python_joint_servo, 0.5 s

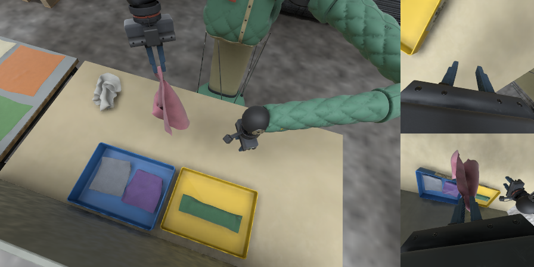R joints 103 49 -81 122 95 -88 40, 663 -132 443, 26 16 -95, -56 83 -1, 13. L joints 91 49 -102 117 85 -80 8, 681 182 145, 0 0 -100, -87 -49 0, 42. Torso joints 719. Base. Camera 988 84 847, -39 -9 -92, -31 95 4
right.servo_j([1.806, 0.862, -1.422, 2.136, 1.663, -1.529, 0.704])
right.gripper.move(0.013)
left.servo_j([1.595, 0.851, -1.780, 2.038, 1.491, -1.388, 0.137])
left.gripper.move(0.042)
torso.move(0.719)
base.move(0.000, 0.000, 0.000)

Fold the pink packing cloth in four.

right.gripper.move(0.007)
